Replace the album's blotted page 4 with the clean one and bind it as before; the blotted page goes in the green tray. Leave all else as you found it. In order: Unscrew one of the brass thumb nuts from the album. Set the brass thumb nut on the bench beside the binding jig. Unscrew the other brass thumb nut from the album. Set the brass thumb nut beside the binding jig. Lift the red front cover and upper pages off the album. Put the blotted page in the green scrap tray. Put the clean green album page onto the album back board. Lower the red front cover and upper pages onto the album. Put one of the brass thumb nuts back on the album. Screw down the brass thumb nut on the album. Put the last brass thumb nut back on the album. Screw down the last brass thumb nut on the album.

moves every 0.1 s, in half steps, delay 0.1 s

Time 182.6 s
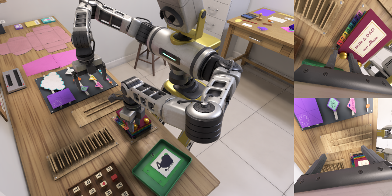C543 R440633419500600500581500559110e431573490 L488657378500600500542500591035e535586326

L499500502500380500500
L500500500500378500500e498490503
L502500501500380500500
L500500500500380500500
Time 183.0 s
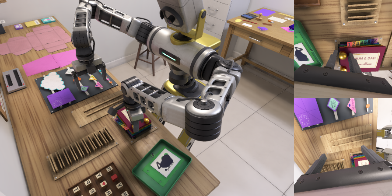C543 R440633419500600500581500559110e431573490 L488657378500600500456500590035e535584326

L500502500500380500500e502488501
L500500500500378500500
L502498501500380500500
L500500500500380500500
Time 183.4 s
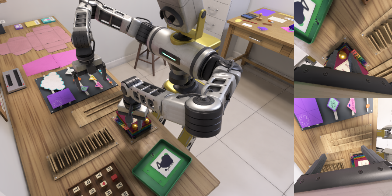C543 R440633419500600500581500559110e431573490 L488657378500600500402500521035e535582327

L500500500500380500500e500486503
L500500500500378500500
L500500500500378500500
L500500500500380500500e500486503
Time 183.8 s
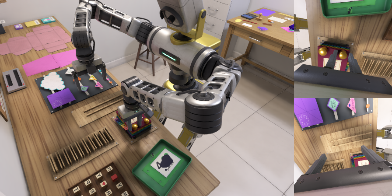C543 R440633419500600500581500559110e431573490 L488657378500600500422500437035e535580327

L500500500500380500500
L500500500500380500500
L500500500500380500500
L500500500500380500500e500482507
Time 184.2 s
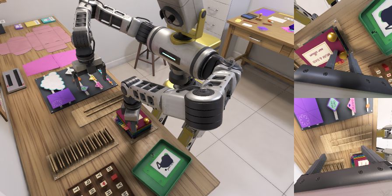C543 R440633419500600500581500559110e431573490 L488657378500600500501500400035e535578328

L502500501500380500500
L500500500500378500500
L500500500500378500500
L500500500500380500500e497478510
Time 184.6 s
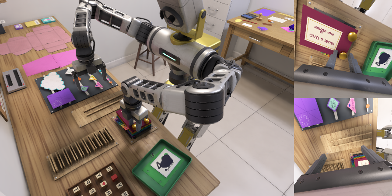C543 R440633419500600500581500559110e431573490 L488657378500600500571500430035e534574330

L500500500500380500500
L500500500500380500500
L500500500500388500500
L500498500500428500500
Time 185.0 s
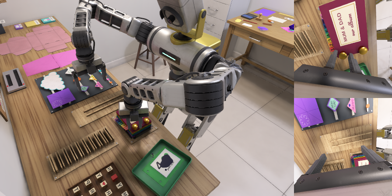C543 R440633419500600500581500559110e431573490 L488657378500600500598500522035e534570332

L500500500500474500482
hold
hold
hold
L501500498500508500493
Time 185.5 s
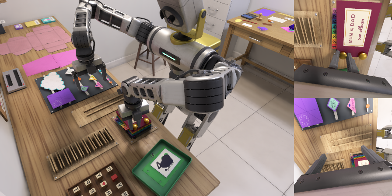C543 R440633419500600500581500559110e431573490 L488657378500600500591500542023e534569332

L501500498500550500504
L500500500498594499500
L500500500498616499500e499514494
L500500500500620500500
